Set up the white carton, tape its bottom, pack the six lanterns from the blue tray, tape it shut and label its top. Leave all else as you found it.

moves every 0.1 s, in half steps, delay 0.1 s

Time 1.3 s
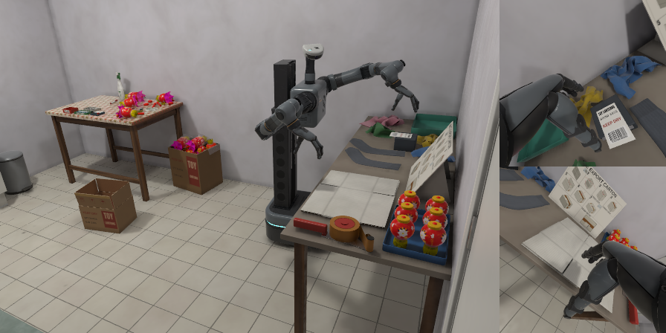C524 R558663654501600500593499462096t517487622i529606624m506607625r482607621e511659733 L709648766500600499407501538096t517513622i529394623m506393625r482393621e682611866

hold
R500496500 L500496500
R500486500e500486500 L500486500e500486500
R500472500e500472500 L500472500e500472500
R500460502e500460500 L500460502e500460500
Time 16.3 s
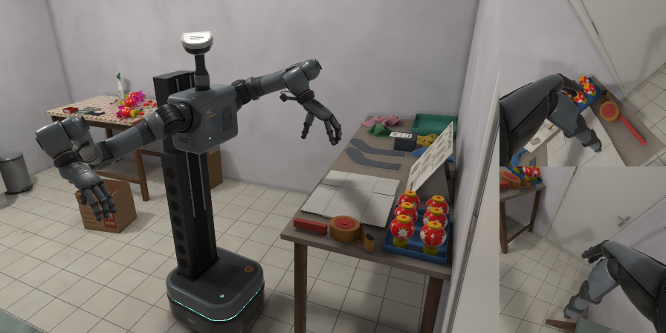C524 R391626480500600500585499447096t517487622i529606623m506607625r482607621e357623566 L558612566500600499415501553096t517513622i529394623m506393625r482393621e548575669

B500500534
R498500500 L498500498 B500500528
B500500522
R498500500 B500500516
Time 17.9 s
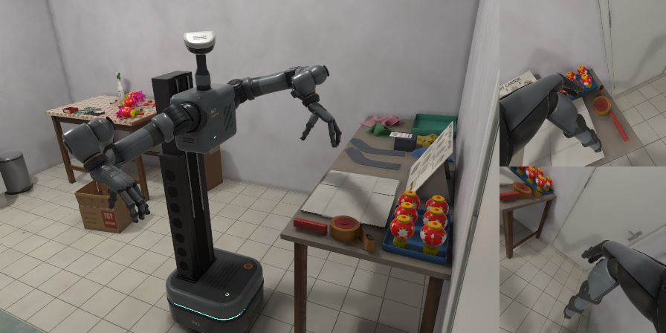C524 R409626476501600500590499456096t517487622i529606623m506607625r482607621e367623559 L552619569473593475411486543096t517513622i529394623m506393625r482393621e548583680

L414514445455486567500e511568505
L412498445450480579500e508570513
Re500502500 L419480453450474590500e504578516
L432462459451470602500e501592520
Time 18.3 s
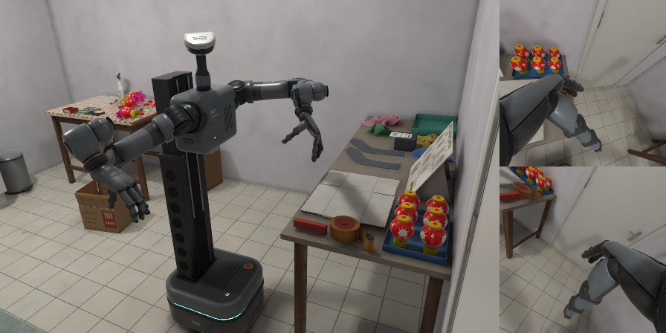C524 R409627476501600500590499456096t517487622i529606623m506607625r482607621e367624558 L533618556437552442422452541096t517513622i529394623m506393625r482393621e550598682

L450444471451466614500e495596521
L472446488460466623500e489600526
L489456508470472621500e482602529
L499470524478478618500e472606534
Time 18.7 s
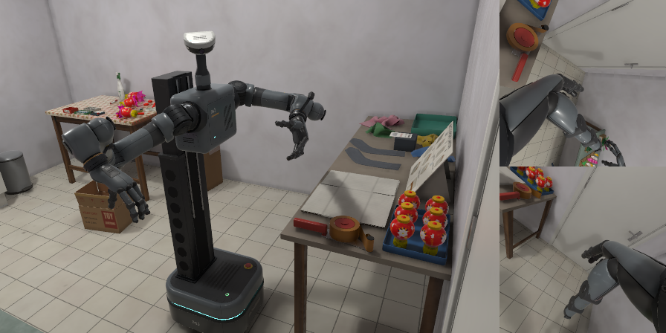C524 R409626476501600500590499456096t517487622i529606623m506607625r482607621e367623559 L526604552442476422471417547096t517513622i529394623m506393625r482393621e548618687

L515480536481480616500e461610538
L533486546484482617500
L550494554484482621500
L567508563485482625500
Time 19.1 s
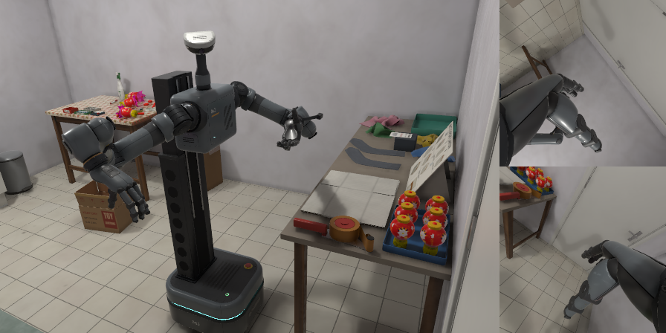C524 R409626476501600500590499456096t517487622i529606623m506607625r482607621e367623559 L534599562495437423537427557096t517513622i529394623m506393625r482393621e539639696

L578522570483482623500
L586540579483482623500
L586556585480482622500
L581570592480482620500
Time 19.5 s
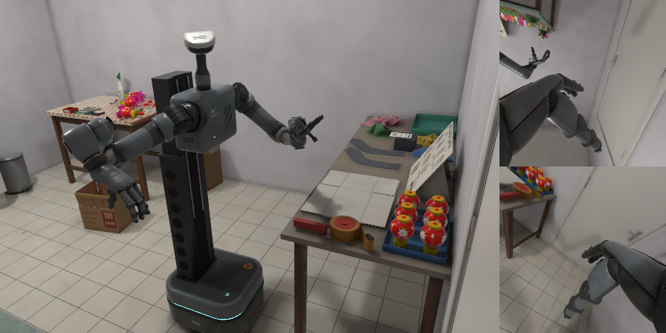C524 R409626477501600500590499456096t517487622i529606623m506607625r482607621e367623559 L554608578558453433570488570096t517513622i529394623m506393625r482393621e522657706

L574584597478480616500
L564596602477480612500
L550602602476480606500
L538606602476478602500
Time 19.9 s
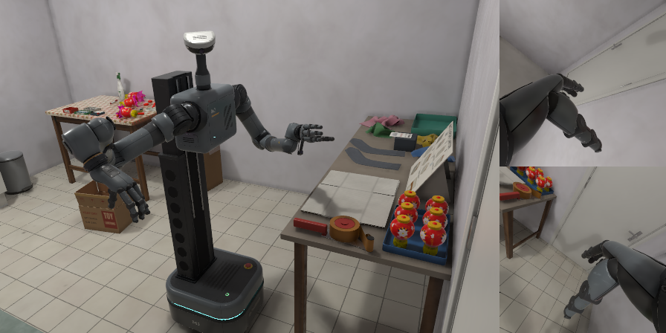C524 R409626476501600500590499456096t517487622i529606623m506607625r482607621e367623559 L569629600584506446544550574096t517513622i529394623m506393625r482393621e501667717

L524604602475476596500
L510600600476476588500
L499594593477476582500e409502531
L492586586478478574500e419496529
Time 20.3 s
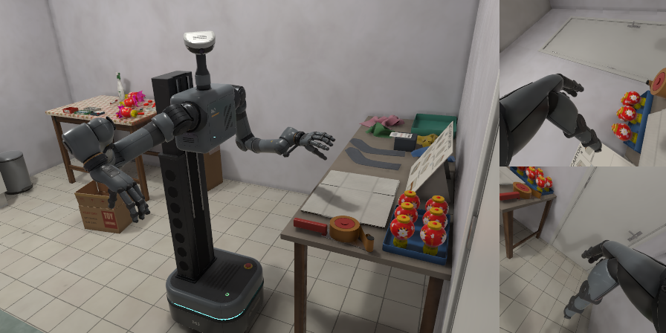C524 R409626476501600500590499456096t517487622i529606623m506607625r482607621e367623559 L572652621573551454488575565096t517513622i529394623m506393625r482393621e480669724

L485576579479478565500e424494522
L479568571482478559500
L478558562483480551500
L479548553486482542500
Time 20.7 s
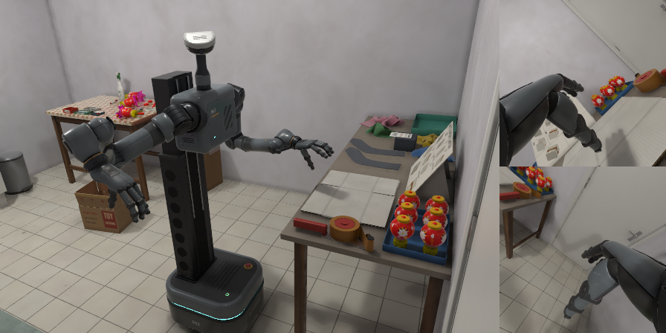C524 R409626477501600500590499456096t517487622i529606623m506607625r482607621e367623559 L567668637552572454447569549096t517513622i529394623m506393625r482393621e465667728

L480538545489486536500
L483530535492488529500
L487520526495492519500
L492514517496494513500
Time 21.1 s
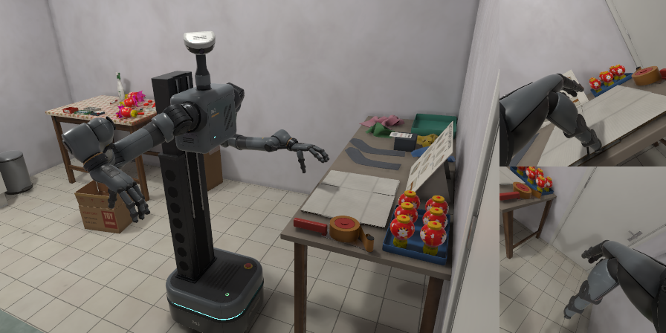C524 R409626477501600500590499456096t517487622i529606623m506607625r482607621e367623559 L563674644539578452429559538096t517513622i529394623m506393625r482393621e457665730

L495506507
hold
L500500500
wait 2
R515504508500498500500 L506544497503500506500t500495501i499505501m500506500r501506500
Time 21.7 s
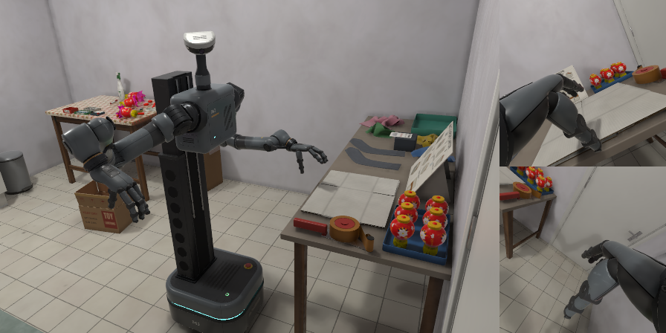C524 R409626477501600500590499456096t517487622i529606623m506607625r482607621e367623559 L562675645538579452427557537096t517513622i529394623m506393625r482393621e456665730

R537508517500496500500 L509582495505500509500t500489502i499511501m500511500r501511500
R567516531500494500500 L508566497t500489501i499511501m500512500r501512500
R589522544500492500500 L504522499t500488500i499512500m500512500r501512500
R602526553498490500500 L500502502500500502500t500489500i499512500m500512500r501512500
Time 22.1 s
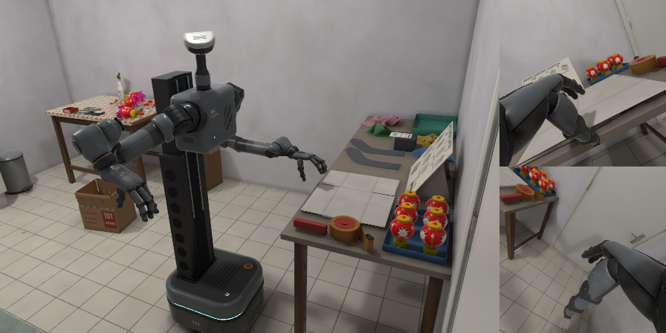C524 R419629481500600499591499460096t517487622i529606623m506607625r482607621e367626560 L564687645534582454425553538080t517502624i528406625m506405625r483405621e457666728

R608528554498490500500 Lt500488500i499511500m500512500r501512500
R608528554500490500500e506508497 Lt500487500i499511500m500512500r501512500
R611528556500488498500e509502491 Lt500494500i500501500m500501500r500505500
R611530558500488498500e510500486 Lt500487499i500506500m500502500r500504500
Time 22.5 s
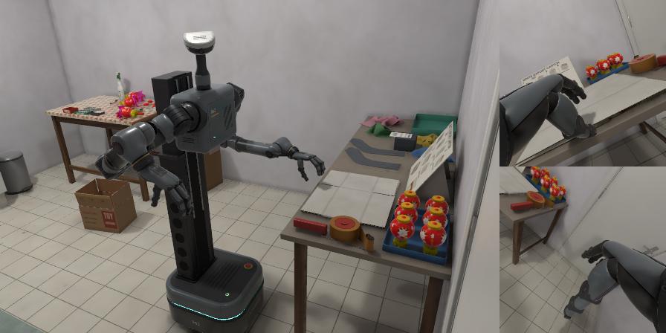C524 R442635493500600499594500467096t517487622i529606623m506607625r482607621e369628559 L564687645534582454424553538050t517487624i527420625m506419625r484420621e457666729

R609530558500490498500 Lt500499500i500503500m500503500r500502500
R609530560500490498500 Lt500497500m500503500
R611528560500488498500 Lt501488498i499509499m500507499
R609528560500488500500 Lt500501500i500501500m500502500
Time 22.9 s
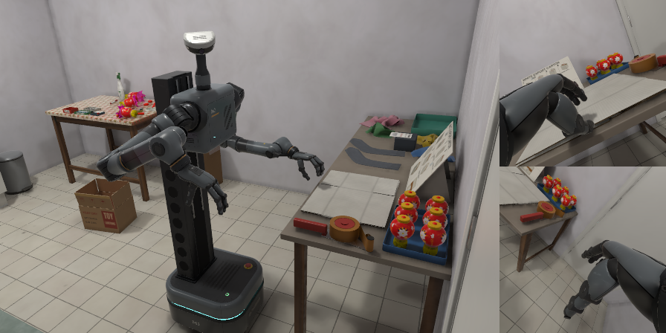C524 R466641506500600499597499474096t517487622i529606623m506607625r482607621e373627553 L564687645534582454424553538043t517482623i526423625m506421625r485422621e457666729

R607528558498488500500 Li500498500
R607530560498488498500
R605530562500490498500e545466447
R606530566500490498500
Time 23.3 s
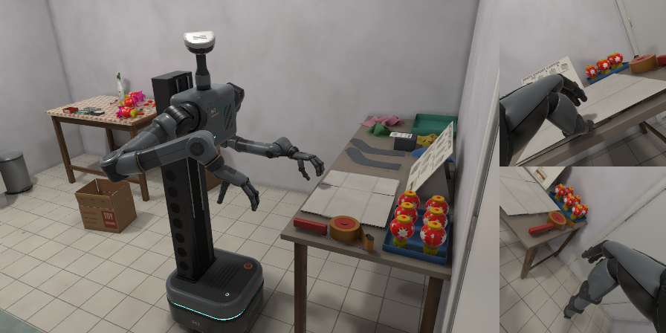C524 R489648519500600498599500483096t517487622i529606623m506607625r482607621e382621542 L564687645534582454424553538042t517483623i526423625m506423625r485422621e457666728

R604530567498488498500
R604530565498488498500
R599530563500488498500e591480453
R597530563500490498500e598526466
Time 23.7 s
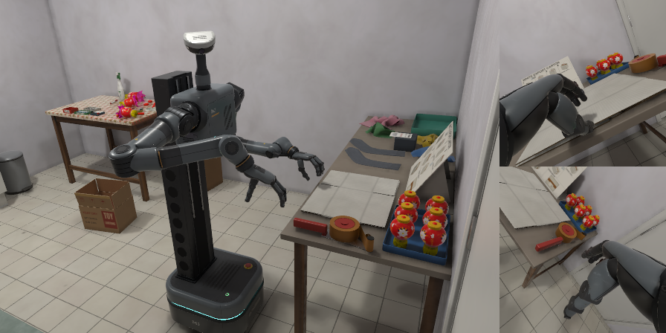C524 R511654534499600497600501492096t517487622i529606623m506607625r482607621e400613530 L564687645534582454424553538043t517483623i526423625m506423625r485422621e457666728

R600530567499490496500
R601530573499488496500
R599532577498486498500
R600532579498486498500
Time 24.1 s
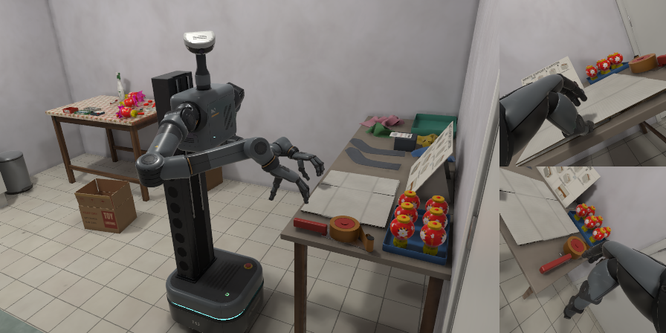C524 R532661549500600497600500500096t517487622i529606623m506607625r482607621e424626528 L564687645534582454424553538043t517483623i526423625m506423625r485422621e457666728

R597532578498488498500
R595532578500488498500
R594532582500488498500 L500500500
R592534582498488498500
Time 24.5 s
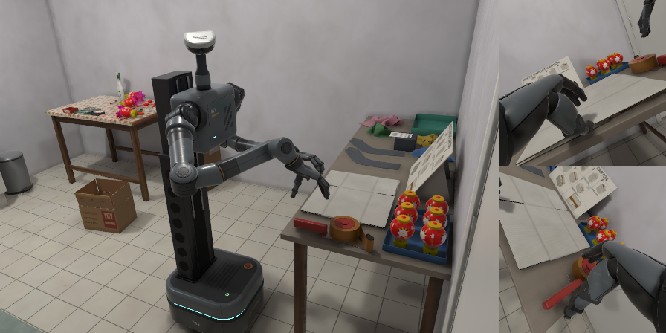C524 R552668566500600497600500510096t517487622i529606623m506607625r482607621e447636535 L564687645534582454424553538043t517483623i526423625m506423625r485422621e457666728

R592534582498488498500
R592534584500486498500
R590534585500486498500
R588534585498488498500
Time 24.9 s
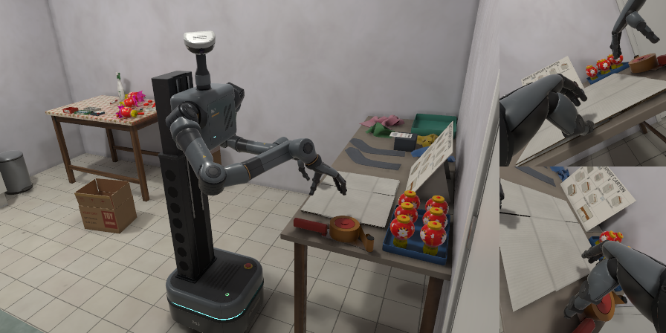C524 R572675584500600496598500519096t517487622i529606623m506607625r482607621e468639547 L564687645534582454424553538043t517483623i526423625m506423625r485422621e457666728

R587534587498488498500
R582532584498488498500
R577530576500490498500
R561522560500492498500
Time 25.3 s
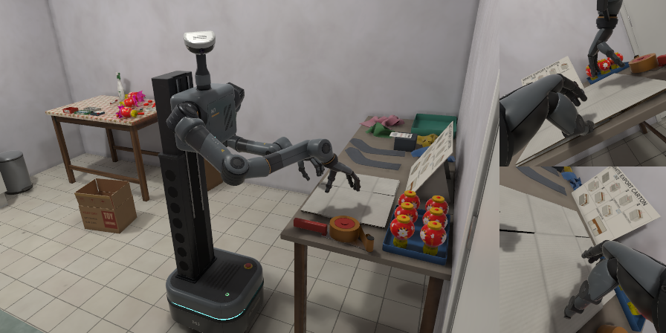C524 R590682603501600495596501528096t517487622i529606623m506607625r482607621e485636565 L564687645534582454424553538043t517483623i526423625m506423625r485422621e457666728

R540516539500494498500
R521508517
hold
hold
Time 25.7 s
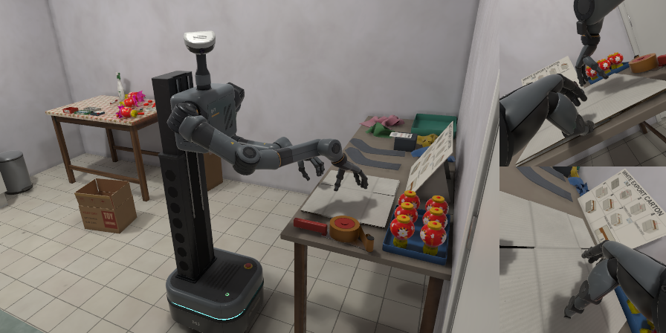C524 R597685610501600495595500532096t517487622i529606623m506607625r482607621e490634572 L564687645534582454424553538043t517483623i526423625m506423625r485422621e457666729

hold
R506516503 L504506497
R511532509 L509514495
R514546512 L513518494
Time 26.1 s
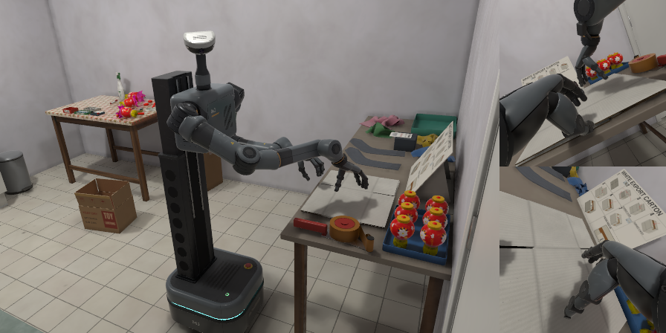C524 R598687610501600495595500531096t517487622i529606623m506607625r482607621e490635575 L564688644534582454424553538043t517483623i526423625m506423625r485422621e458666728

R516552512 L513520494
R509546509 L509516495
R503534504 L504510497
R500524500 L502504500
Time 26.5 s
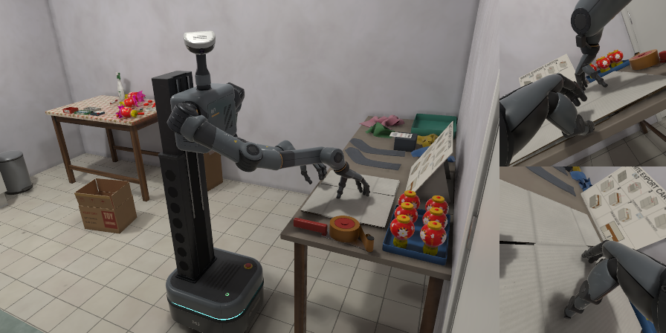C524 R600697612501600495595500531096t517487622i529606623m506607625r482607621e492635582 L567692643534582454424553538043t517483623i526423625m506423625r485422621e460667726

R498520498 L502504500
R498520498
hold
Rm500501501
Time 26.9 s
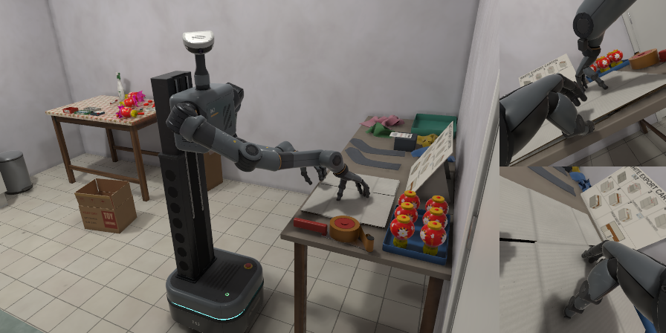C524 R601698613504600496595497531096t517487622i529606623m506606624r482607621e491636582 L566692643534582454424553538043t517483623i526423625m506423625r485422621e460667726

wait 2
Rm500502501
L504502499
L506504499
Rm500503501
hold
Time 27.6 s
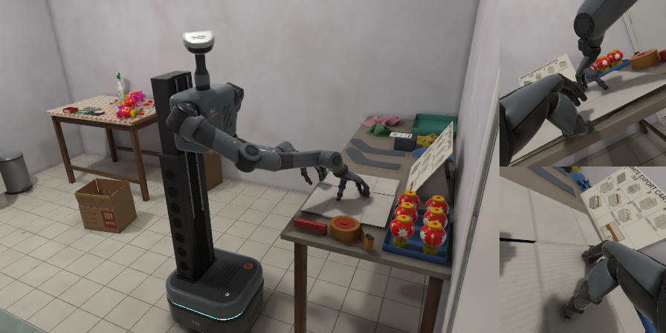C524 R601698613505600496595497531096t517487622i529606623m506606624r482607621e491636582 L567692643534582454424553538043t517483623i526423625m506423625r485422621e460668726

hold
R498522498t500501500m500503501 L506508499502500502500
R498526498 L508516497503500504500
R498528498m500504501 L510520497503500504500
R498532498t501502501 L510518497503500504500
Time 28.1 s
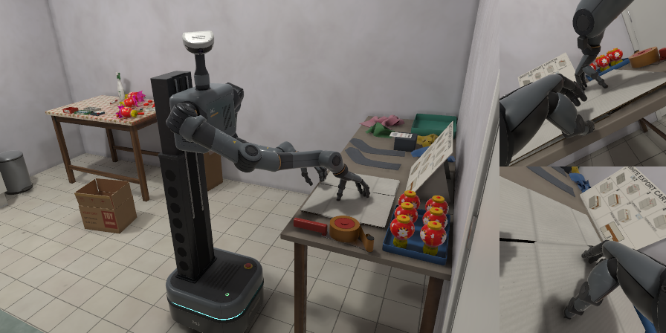C524 R601698613506600496595496531096t517486621i529606623m506606625r482607621e491636582 L567694643533583455424552539043t517483623i526423625m506423625r485422621e462668726

L508512499501500504500
Rt501503501m500505501
Rt501503501m500506501
Rt501503501
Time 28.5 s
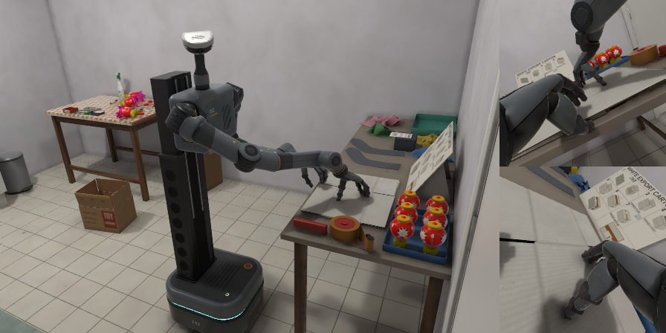C524 R601698613506600496595495531096t517486621i529606623m506605625r482607621e491636582 L567695643532583455423550539043t517483623i526423625m506423625r485422621e462668726

Rt501504501m500507500
L508506499
hold
Rm500507499
Rt501504501m500508499
